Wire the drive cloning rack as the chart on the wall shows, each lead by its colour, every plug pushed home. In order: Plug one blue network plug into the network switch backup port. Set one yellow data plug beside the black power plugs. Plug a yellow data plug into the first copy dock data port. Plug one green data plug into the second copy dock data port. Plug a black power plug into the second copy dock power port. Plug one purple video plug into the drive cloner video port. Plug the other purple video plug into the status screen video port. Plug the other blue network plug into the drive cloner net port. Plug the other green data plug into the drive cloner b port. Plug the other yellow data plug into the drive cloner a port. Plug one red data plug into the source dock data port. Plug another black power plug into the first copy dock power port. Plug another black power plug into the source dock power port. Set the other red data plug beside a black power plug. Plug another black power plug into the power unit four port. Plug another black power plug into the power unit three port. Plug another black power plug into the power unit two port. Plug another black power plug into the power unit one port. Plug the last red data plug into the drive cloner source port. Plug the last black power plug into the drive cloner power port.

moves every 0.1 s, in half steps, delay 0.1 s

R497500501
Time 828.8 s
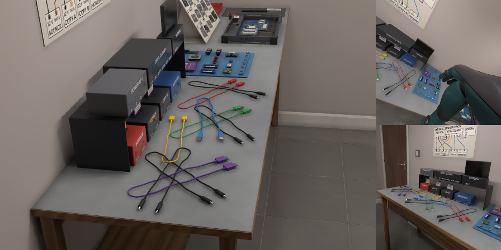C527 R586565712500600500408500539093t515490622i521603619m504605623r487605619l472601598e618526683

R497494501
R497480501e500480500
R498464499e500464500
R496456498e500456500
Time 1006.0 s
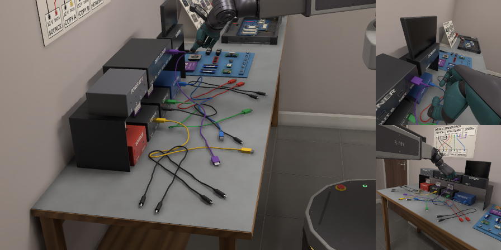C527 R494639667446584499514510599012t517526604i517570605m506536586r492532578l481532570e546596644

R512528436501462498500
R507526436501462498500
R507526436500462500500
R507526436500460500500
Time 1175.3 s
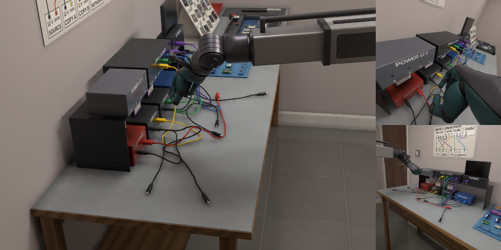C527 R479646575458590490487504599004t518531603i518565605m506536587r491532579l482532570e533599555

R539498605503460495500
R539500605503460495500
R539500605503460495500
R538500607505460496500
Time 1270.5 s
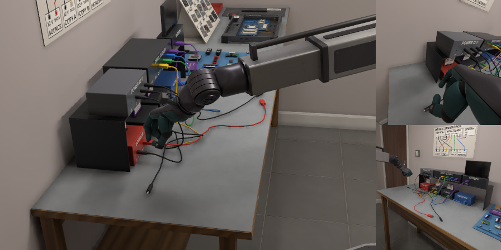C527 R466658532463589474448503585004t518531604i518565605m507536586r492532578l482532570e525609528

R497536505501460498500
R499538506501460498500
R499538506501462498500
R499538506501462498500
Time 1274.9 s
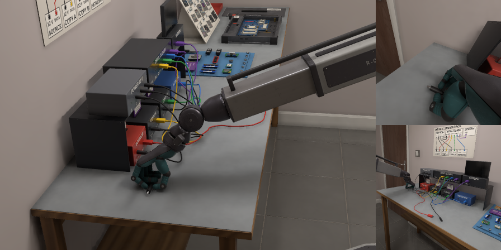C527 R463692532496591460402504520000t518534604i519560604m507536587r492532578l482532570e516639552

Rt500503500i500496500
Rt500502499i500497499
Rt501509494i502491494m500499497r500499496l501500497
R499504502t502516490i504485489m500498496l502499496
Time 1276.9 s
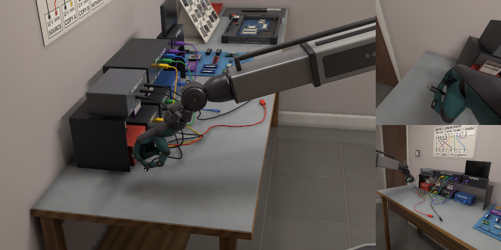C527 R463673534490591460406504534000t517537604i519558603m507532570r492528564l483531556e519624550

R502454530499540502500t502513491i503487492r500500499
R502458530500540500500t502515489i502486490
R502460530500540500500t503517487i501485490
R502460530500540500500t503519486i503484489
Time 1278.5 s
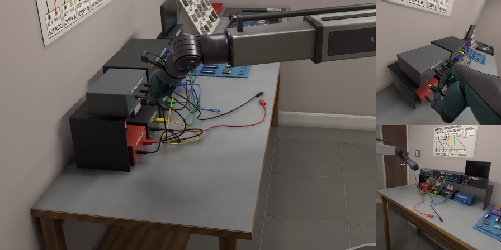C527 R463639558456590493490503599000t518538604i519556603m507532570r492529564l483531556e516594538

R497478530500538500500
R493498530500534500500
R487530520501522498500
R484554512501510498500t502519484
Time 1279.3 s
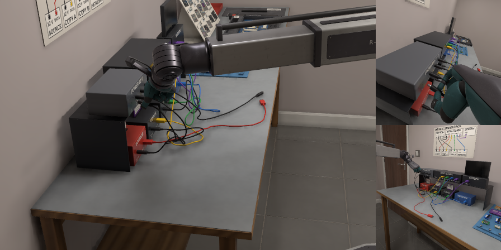C527 R460645566456589508521502598000t518538604i519556603m507532570r492529564l483531556e505599538

Rt500509493i501494497
Rl501500500
Rl500500501
hold
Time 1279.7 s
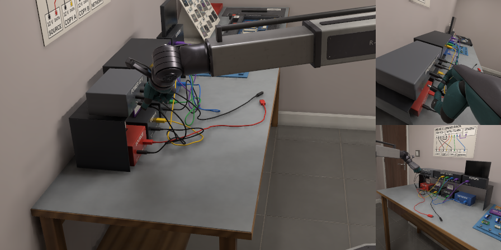C527 R460645566456589508521502598000t518538604i519557604m507532570r492528563l483531556e504600538

hold
R495500502497500496500
R490500501497498494500
R489500503498496492500
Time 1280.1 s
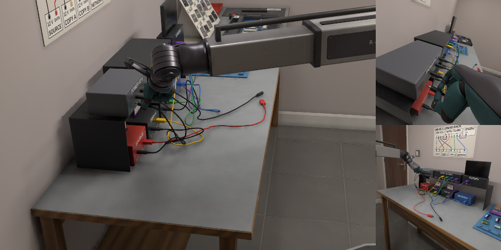C527 R459645566457590507521503598000t517538604i519557604m507532570r492528563l483531556e504599538

R489500503498494492500
R489500503
R491500504
R493500505
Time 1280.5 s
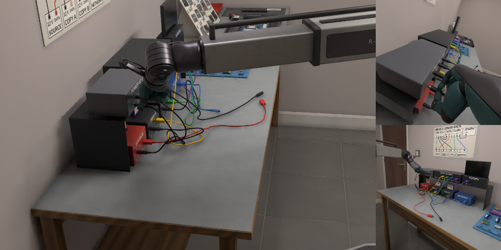C527 R458645566461592504518503598000t517538604i519557604m507532570r492528563l483531556e500598539

R493500505
hold
Rt502510492i502492496
Rt502512491i502490494
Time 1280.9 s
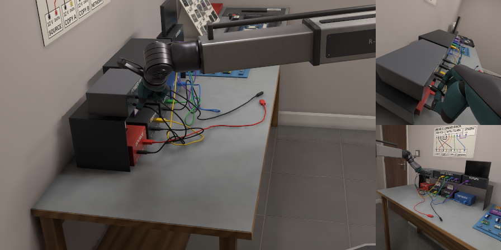C527 R457645566461592504518503598000t517538604i519557604m507532570r492528563l483531556e499598540

Rt502514489i502488493
Rt502515488i502487491
Rt503517486i503485490
Rt503519485i503484489
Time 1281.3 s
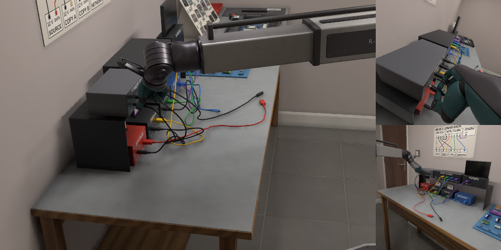C527 R457645566461592504519503598000t518538604i520557604m507532570r492528563l483531556e499598540

hold
hold
R496494503
R496490503
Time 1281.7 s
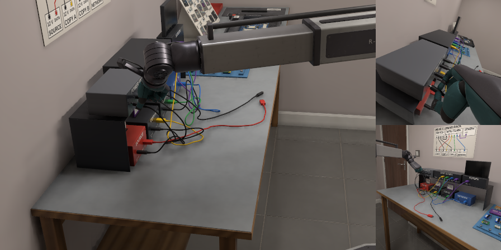C527 R456645566461592504518503598000t517538604i519557604m507532570r492528563l483531556e499598540

R496492503
R496496503
R495498502501500503500
R492500502501500507500
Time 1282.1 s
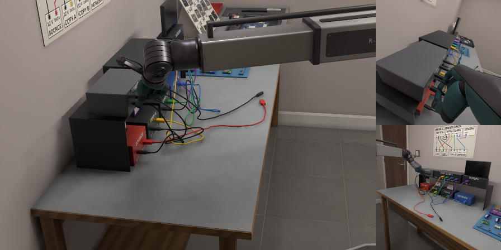C527 R456644566461592504518503598000t517538604i519557604m507532570r492528563l483531556e499597540

R489500503501500510500
R489500503502500508500
R488498501502500505500
R487496502
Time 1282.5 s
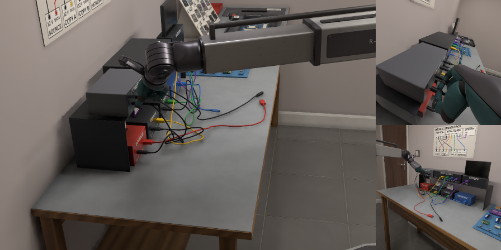C527 R455644566456589506519503598000t517538604i519557604m507532570r492528563l483531556e500598539

hold
R490500506
R490504506
R491506504
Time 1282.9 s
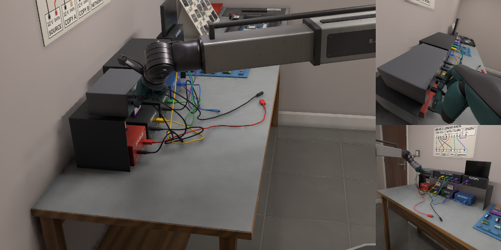C527 R454643567455589506519503598000t516538604i519557604m507532570r492528563l483531556e500598539

R489506503
R490502501
R488500501
R487500502
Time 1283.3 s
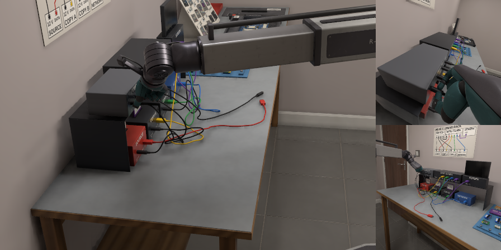C527 R454644567455589506519503598000t516538604i519557604m507532570r492528563l483531556e499599539

R486500504
R486502504
R486502504t504517487i504482485
hold
R495502502
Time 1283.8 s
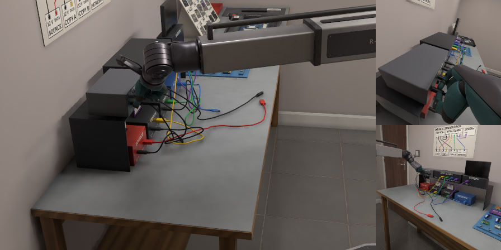C527 R454644567455589506519503598000t515539604i519558604m507532570r492528563l483531556e498599539

R502502501
R503502499
hold
hold
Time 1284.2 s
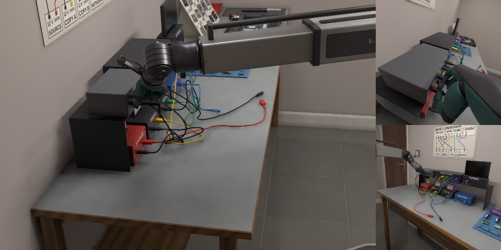C527 R454644567455589506519503598000t516538604i520557604m507532570r492528563l483531556e499598539

Rt503514491i503486490
Rt501505497i501495497r500500499
Rt500499500i500501500r500499500
Rr499500500
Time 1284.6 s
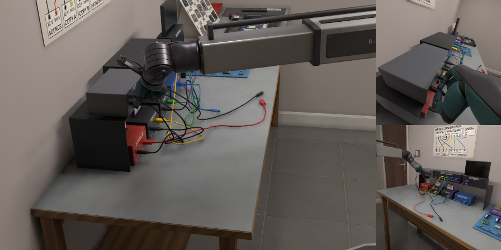C527 R454644567455589506519503598000t516538604i519557604m507532570r492528563l483531556e499598539

Rt500499500r500501500
Rt500498500i500501500r500501500
Rt500496501i500503501
Rt500494501i499507501m500500505r500500503l500499504
Rt501495501i499507501m500501511l500500505
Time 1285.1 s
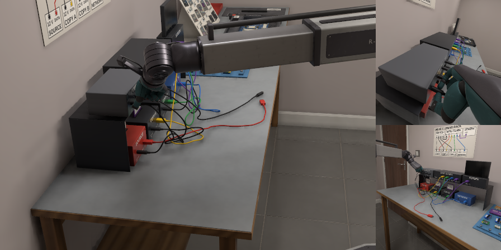C527 R454644566455589506519503598000t516536604i519560604m507532570r492529564l483531556e499598539

Rt501497500i498505501m500502512r499501509l500501510
R503498504i499500500m499502510l500501507
R509490500m499503507l500500506
R518480496m500501503r500501503l500500505
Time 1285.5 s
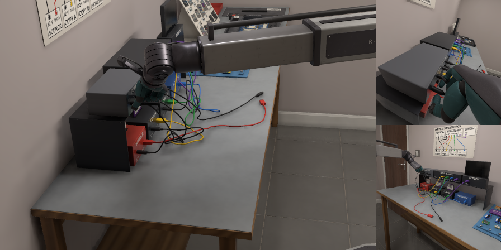C527 R454644567455589506519503598004t517531604i518566605m506534582r492530573l482531565e500598539

R534472491m500501503r500501503
R550472491500502500500m500501502r500501503
R566488508500508500500l500501502
R576506532500516500500
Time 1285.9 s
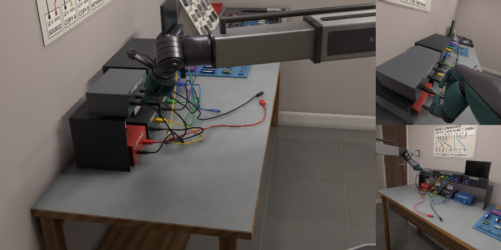C527 R463638565455589506520503598004t517531604i518565605m506535586r492531577l482531569e506594538

R577520555500524500500
R571526570500528500500l500501501
R567528579500530500500
R568530580500532500500
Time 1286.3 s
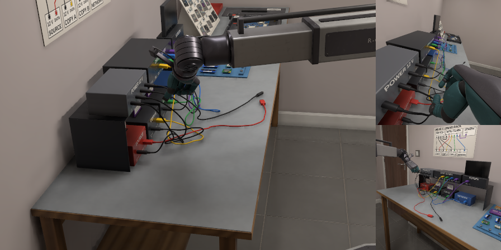C527 R477642575456589513534503594005t517531604i518565605m506536586r492531578l482532570e517597544

R568528580500532500500
R568528580500532500500
R567530579500530500500
R567528579502530501500
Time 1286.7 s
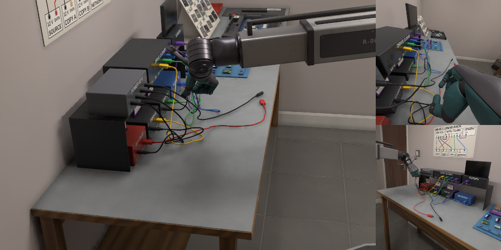C527 R493649594459588523556504583005t517531604i518565605m506536586r492531578l482532570e525602556

R569528578502532501500
R569528578500532500500
R568528580500530500500
R568528580500530500500
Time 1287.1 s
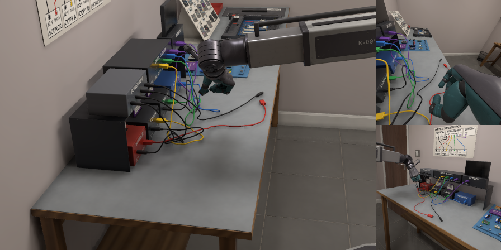C527 R508654610464588532573505568005t517531604i518565605m506536586r492531578l482532570e531607569

R568528580500530500500
R567528577500530500500
R567528577503532499500
R567528577503532499500
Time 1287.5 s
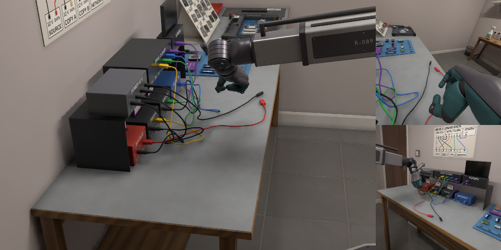C527 R521660625470588538584505554005t517531604i518565605m506536586r492531578l482532570e538612583

R567528579500530500500
R567528579500530500500
R567528577500530500500
R567528577502530501500
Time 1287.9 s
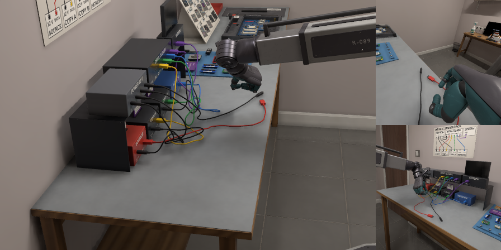C527 R537666644480587545595505531005t517531604i518565605m506536586r492531578l482532570e544617599

R566530576503530499500
R560534571501528498500
R541544551500520500500
R522556527500512500500
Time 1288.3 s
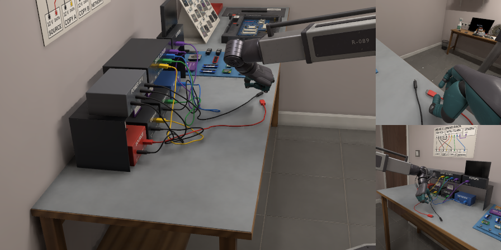C527 R551673659490587548599506511005t517531604i518565605m506536586r492531578l482532570e549623615

R508554511
R501542503
R499522502
hold
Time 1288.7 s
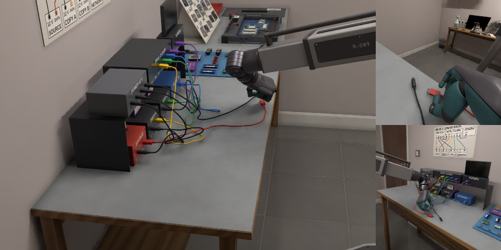C527 R553683661491587549600506508005t517531604i518565605m506536586r492531578l482532570e550632620

hold
hold
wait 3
R505510503t500496500i499503500
R512520507t500494500i499505500
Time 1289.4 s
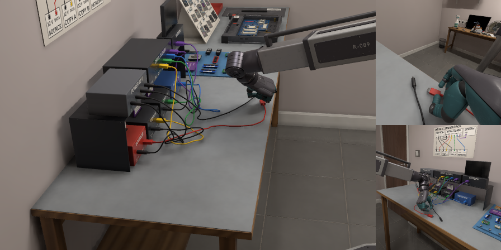C527 R553684661491587549600506508005t517531604i518565605m506536586r492531578l482532570e550632620

R513530509501502498500t500495500
R510534507
R504532505
R501524503498500499500
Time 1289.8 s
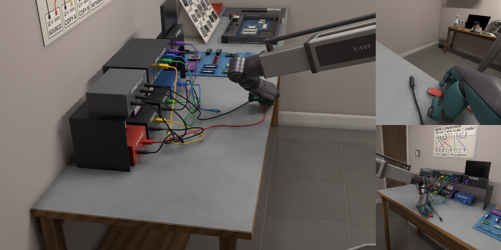C527 R555689663492587549600505507012t517526604i517570605m506536586r492531578l482532570e551637621

R500514500
Ri500500501
hold
Ri499501502
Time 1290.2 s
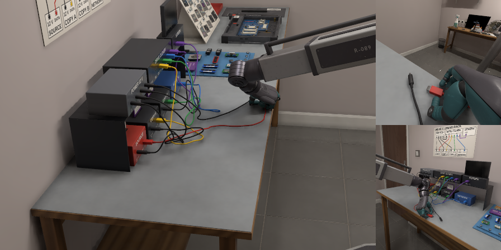C527 R556692663493587549600504507012t517526604i518569604m506536586r492531578l482532570e551640621

Rt500502500i499500502
Rt500505500i500497501
hold
Rt500504500i500496501
R495506502
Rt500502500
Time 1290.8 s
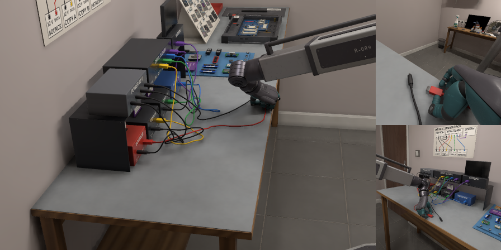C527 R556692663493587549600504507007t517530604i518568604m506536586r492531578l482532570e551640621

Rt500502500i500496500
Rt500502500i500496500
Rt500502500i500496500
Rt500502500i500496500
Rt500502500i500496500
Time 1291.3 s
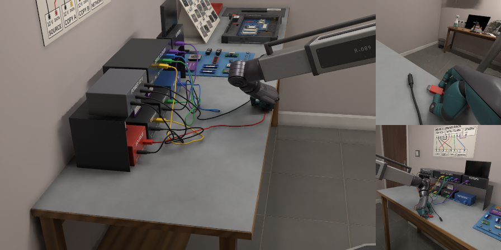C527 R556692663493587549600504507002t517533604i519564604m506536586r492531578l482532570e551640621

Rt500499500i499500501
Rt501505496i501494497m500499498r500500498l501500499
Rt502513492i503487493m500498496r500499496l502499496
Rt503518489i504482489m500498496
Rt502518489i503482489m500498496r500499496l502499496
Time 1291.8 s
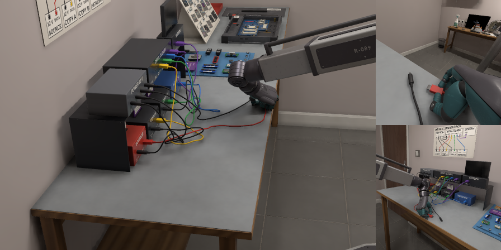C527 R556692663493587549600504507000t518535603i519562603m506535585r492531577l482532569e551640621

Rt502519489m500498496r500499496l502499496
R499504502m500499496r500499496
R499506502m500499496r500499496l501499496
Rm500499496r500499496l501500497
Rm500499496r500499496l500500497
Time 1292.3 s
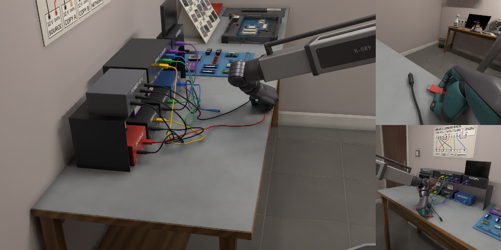C527 R555692663493587549600505507000t518535604i519561603m506533578r492529571l484530562e551640621

Rm501499496r500499496l500500498
Rm501499496r500499496l500500498
R499504502
R499494502m500500497r500500497l500501499
R499480502500500500500
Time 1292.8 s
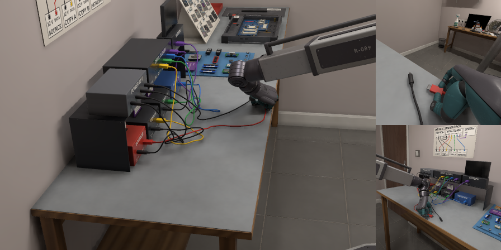C527 R555692663493587549600505507000t518535604i519561603m507531573r492528567l483530558e551640621

R500458500t502517489i503485491m500501498r500500497l500501499
R498440499500496500500t502512492i502489494m500501498r500500497l501501498
R493426496500492500500t501508495i501493497m500500498
R481418492500486500500t502510494i502491496m500500499l501500500
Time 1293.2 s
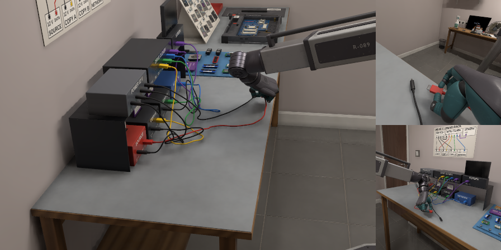C527 R555682663491587548599505509000t517535604i519561603m507532570r492528564l483531556e552633621

R458424482500476500500t501512493i502489494r499501499
R436438472502468501500t502514492i503486492
R420448466502462501500t502516490i503485490
R416452466500462500500t503518489i504483489
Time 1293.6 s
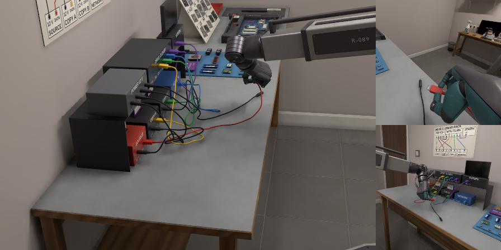C527 R545667658482587546596505527000t517535604i519561604m507532569r492529564l483531556e550620614

R416452466500462500500t503519488i504483488
R417454464502462501500i504483489
R417454464501460503500t502519488
R417454464499460502500
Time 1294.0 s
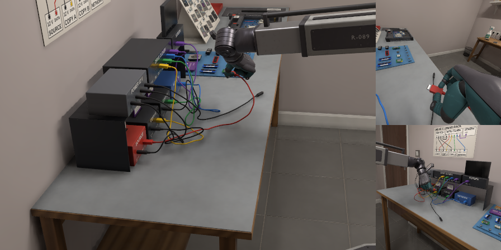C527 R527657650471587540585505552000t518535604i519560603m507532569r492529564l483531556e543611604

R419452465499462502500
R419454465500462500500
R418454467502462501500
R416454466501462503500
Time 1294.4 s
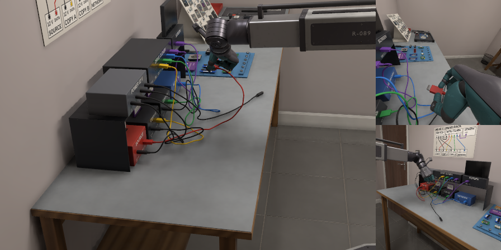C527 R509647641461587530567504574000t517535604i519560603m507532569r492529564l483531556e537603597

R418454467499462502500
R418454467499462502500
R418454467499460502500
R418458467499462502500
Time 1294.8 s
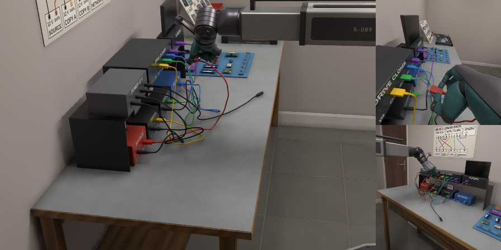C527 R492637633454587519545505589000t517535604i519560603m507532569r492529564l483531556e530594592

R422478472499466502500
R427504479499470502500
R448532490499480502500
R470552500
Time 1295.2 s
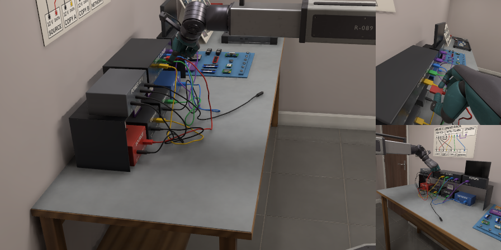C527 R476634627451587507523505597000t517535604i519560603m507532569r492529564l483531556e522590590

R486552504
R493538505
R498520504t503517489i503485490
Rt502513493i502489494r500500498
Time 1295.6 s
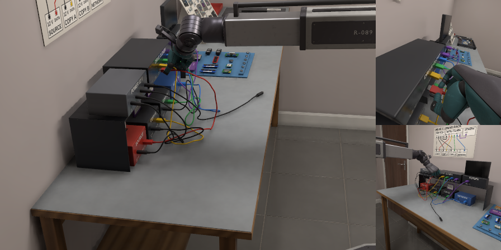C527 R473643627451587506521505598000t517535604i519560603m507532569r492529564l483531556e519598591

Rt501508495i501493496
Rt501508495
R499500502r500500499
hold
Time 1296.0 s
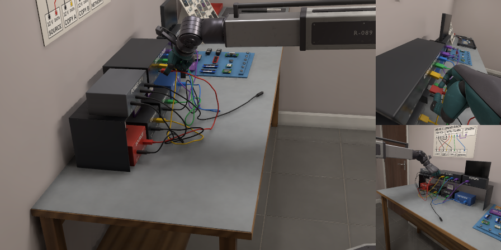C527 R473644627451587506522505598000t517535604i519561604m507532569r492529563l483531556e519599591

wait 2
R496500503499500502500
R492500502495500504500
R491502504495500504500
R491502504495498504500
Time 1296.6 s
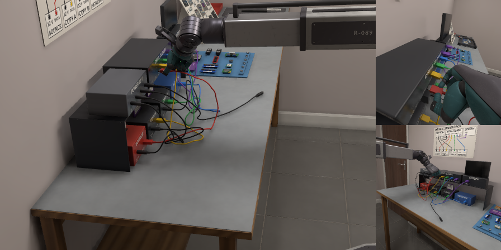C527 R472644627450586505522507597000t517535604i519561604m507532569r492528564l483531556e518599591

R491500504
R491500504
R489500503
R491500504
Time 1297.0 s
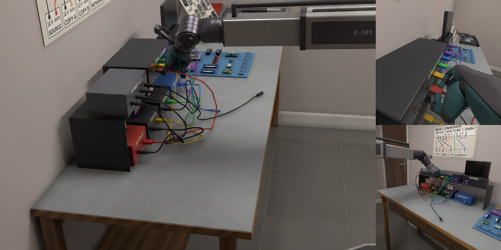C527 R470644627448585503520509597000t517535604i519561604m507532569r492528564l483531556e517599592

R494500503t502509495i502490495
Rt502511495i502489494
Rt503513494i503487493
Rt503515492i503485491
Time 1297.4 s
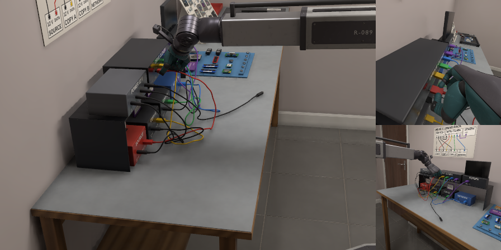C527 R469644628448585503521509597000t517535603i519561603m507532569r492528564l483531556e517599593

Rt504517491i503484490
Rt503520488i500482488
hold
hold
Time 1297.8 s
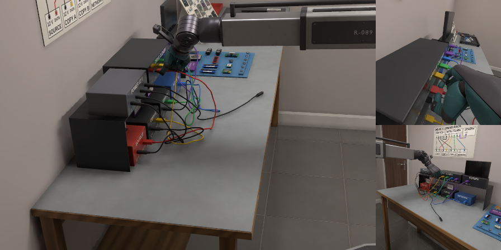C527 R469644628448585503521509597000t516535604i519561603m507532569r492528564l483531556e517599593

hold
hold
R496500503495500502500
R495500502490500501500
